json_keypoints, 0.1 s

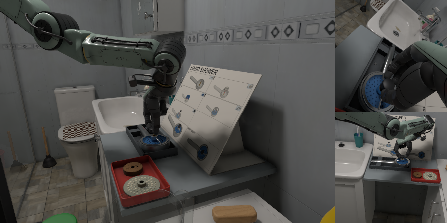R 663 16 87, -1 0 -100, -44 90 1, 22, tips 21 36 148, 31 77 150, 8 76 150, -13 51 68. Base. Camera 826 -662 342, -16 95 -28, 99 16 -2
{"arm": {"points": [664.1, 15.8, 207.3, 672.6, -2.6, 87.2, 654.0, 35.0, 87.4], "thumb": [20.7, 35.6, 148.1], "index": [31.2, 77.3, 150.1], "middle": [8.5, 76.1, 149.6], "ring": [-13.5, 51.4, 67.7]}, "base": [0.0, 0.0, 0.000]}

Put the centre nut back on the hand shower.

{"arm": {"points": [664.1, 14.7, 200.2, 669.9, 2.6, 80.2, 658.7, 27.2, 80.2], "thumb": [21.7, 45.7, 145.3], "index": [30.4, 72.0, 148.8], "middle": [8.3, 70.9, 147.8], "ring": [-13.4, 50.6, 68.1]}}
